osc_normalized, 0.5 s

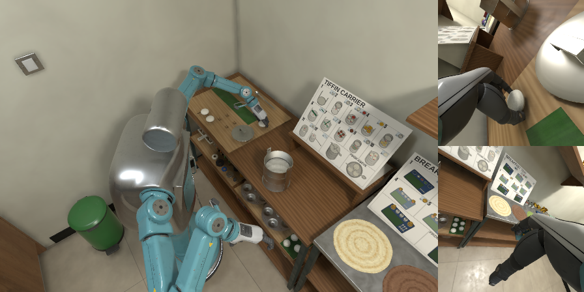R 401 -313 1052, 0 0 -100, 100 0 0, 96, tips 15 -12 123, 21 106 124, 4 106 125. L 503 507 777, 23 18 -95, -64 77 -1, 30, tips 15 -15 125, 15 -77 126, 6 -44 74. Base. Camera 389 -669 1947, -9 65 -75, 100 4 -9

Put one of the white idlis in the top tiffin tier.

[0.000, 0.000, 0.000, 0.000, 0.000, 0.000, -1.00, 0.000, 0.000, 0.000, 0.000, 0.000, 0.000, 0.000, 0.000, 0.000, 0.007, -0.039, 0.162, 0.000, 0.000, 0.000, 0.68, -0.001, -0.026, -0.006, -0.001, 0.032, -0.006, 0.000, 0.000, -0.035, 0.000, 0.000, 0.000]
